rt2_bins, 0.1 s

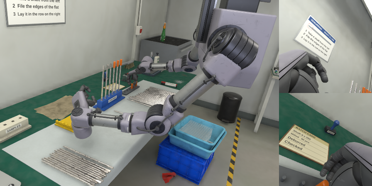R 424 -696 50, 0 0 -100, 80 -61 0, 27, tips 15 26 124, 22 67 125, 5 68 125, -11 40 66, -27 38 59. L 550 -76 199, -20 -98 -9, -74 21 -64, 9, tips 15 -29 108, 22 -63 109, 5 -43 74, -11 -40 66, -27 -38 59. Base. Camera 258 923 646, 6 -93 -38, -99 -11 11

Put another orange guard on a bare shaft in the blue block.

0 128 128 128 128 128 128 187 128 130 128 128 127 128 128 127 128 128 128 128 128 128 128 128 128 128 128 128 128 232 128 128 128 128 128 128 128 128 128 128 128 128 128 128 128 128 128 128
